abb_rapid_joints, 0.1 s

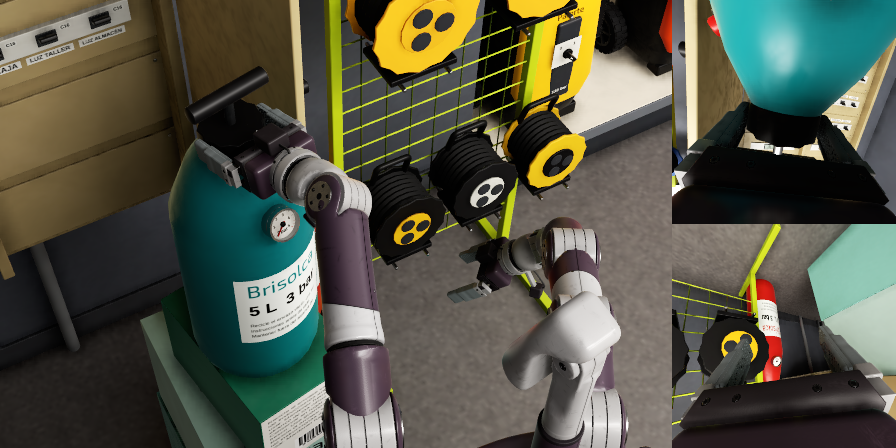R joints 31 82 6 58 -111 -47 48, 596 -337 509, 49 50 -71, -71 71 1, 94. L joints -22 -1 -13 85 132 -46 -133, 497 144 1270, 95 20 -24, -21 98 0, 92. Torso joints 460. Camera -488 491 2363, 56 -28 -78, -47 -88 -2
T_ROB_R: MoveAbsJ [31.4,82.0,6.4,57.7,-110.8,-47.2,48.2], vmax, fine, tool0;
T_ROB_R: g_MoveTo 94.0;
T_ROB_L: MoveAbsJ [-21.7,-0.6,-13.3,85.1,131.9,-46.2,-133.5], vmax, fine, tool0;
T_ROB_L: g_MoveTo 92.1;
Set_torso [459.8];

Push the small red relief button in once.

T_ROB_R: MoveAbsJ [31.5,81.7,6.5,57.9,-110.7,-47.2,48.0], vmax, fine, tool0;
T_ROB_L: MoveAbsJ [-21.8,-0.6,-13.4,84.8,131.8,-46.2,-133.5], vmax, fine, tool0;
T_ROB_L: g_MoveTo 81.7;
